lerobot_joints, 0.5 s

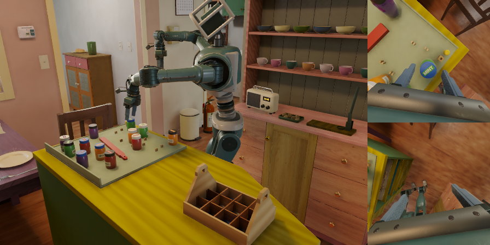R joints 139 62 -123 109 -66 94 -138, 399 -310 302, 0 0 -100, 0 -100 0, 110. L joints 92 29 -104 95 80 -69 55, 511 96 99, 20 -5 -98, -23 -97 0, 66. Torso joints 474. Base. Camera 54 1612 624, 9 -93 -34, -100 -10 -1
{"right_j1.pos": 138.9, "right_j2.pos": 62.0, "right_j3.pos": -123.4, "right_j4.pos": 109.4, "right_j5.pos": -66.5, "right_j6.pos": 93.6, "right_j7.pos": -138.3, "right_grip.pos": 100, "left_j1.pos": 91.8, "left_j2.pos": 29.2, "left_j3.pos": -104.4, "left_j4.pos": 95.1, "left_j5.pos": 80.2, "left_j6.pos": -69.2, "left_j7.pos": 55.5, "left_grip.pos": 60, "t1.pos": 473.8, "forward.pos": 0.0, "left.pos": 0.0, "turn_left.pos": 0.0}

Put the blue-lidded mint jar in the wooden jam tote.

{"right_j1.pos": 138.9, "right_j2.pos": 62.0, "right_j3.pos": -123.4, "right_j4.pos": 109.4, "right_j5.pos": -66.5, "right_j6.pos": 93.6, "right_j7.pos": -138.3, "right_grip.pos": 100, "left_j1.pos": 89.4, "left_j2.pos": 28.7, "left_j3.pos": -105.2, "left_j4.pos": 94.1, "left_j5.pos": 78.0, "left_j6.pos": -67.4, "left_j7.pos": 55.8, "left_grip.pos": 51, "t1.pos": 473.8, "forward.pos": 0.0, "left.pos": -0.1, "turn_left.pos": 0.0}
